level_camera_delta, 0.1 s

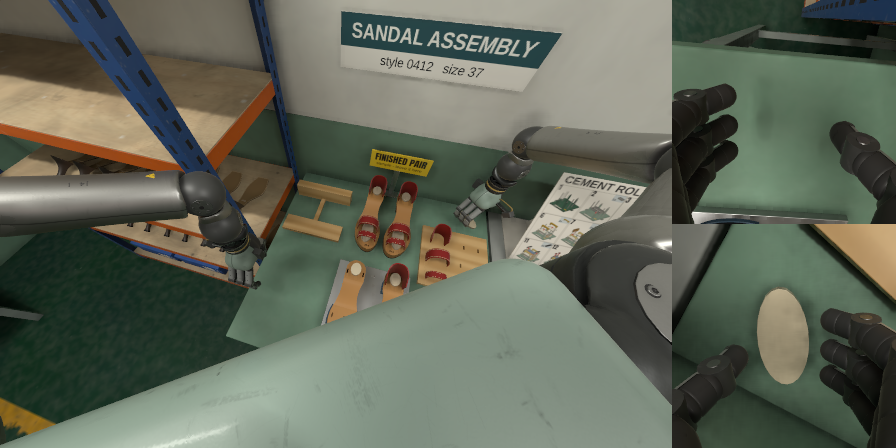R 484 672 452, -1 100 -2, -90 -2 -43, 51, tips 0 -35 145, 23 34 147, 0 34 147, -23 34 147. L -227 606 232, -1 100 0, 27 0 96, 65, tips 0 42 145, 23 -41 146, 0 -41 147, -23 -41 147. Base. Head -19 58. Camera 702, 0 85 53, 100 0 0

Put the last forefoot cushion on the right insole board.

R500512500501500499501t500499500i500500500m500500500r500501500 L500500500500500500501t500501500i500500500m500500500
